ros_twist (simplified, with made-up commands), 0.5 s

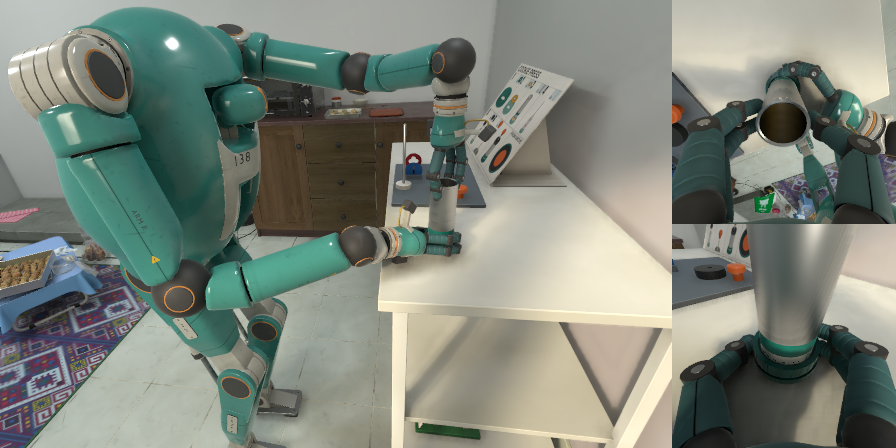R 544 11 796, 69 67 -29, 71 -69 11, 62, tips 0 -39 145, 12 37 146, -12 43 147. L 546 8 912, 1 -2 -100, -50 -86 1, 44, tips 0 31 145, 12 -30 146, -12 -30 146. Base. Camera 459 -687 1205, -18 86 -47, 98 16 -7

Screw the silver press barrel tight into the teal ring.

right_twist: {linear: {x: 0.000, y: 0.000, z: 0.000}, angular: {x: 0.00, y: 0.00, z: 0.00}}
right_gripper: {position: 0.047}
right_thumb: {thumb_x: 0.000, thumb_y: 0.000, thumb_z: 0.000}
right_index: {index_x: 0.000, index_y: 0.000, index_z: 0.000}
right_middle: {middle_x: 0.000, middle_y: 0.000, middle_z: 0.000}
left_twist: {linear: {x: -0.004, y: 0.002, z: -0.009}, angular: {x: 0.01, y: -0.02, z: -2.06}}
left_gripper: {position: 0.029}
left_thumb: {thumb_x: 0.000, thumb_y: 0.000, thumb_z: 0.000}
left_index: {index_x: 0.000, index_y: 0.000, index_z: 0.000}
left_middle: {middle_x: 0.000, middle_y: 0.000, middle_z: 0.000}
cmd_vel: {linear: {x: 0.000, y: 0.000}, angular: {z: 0.000}}
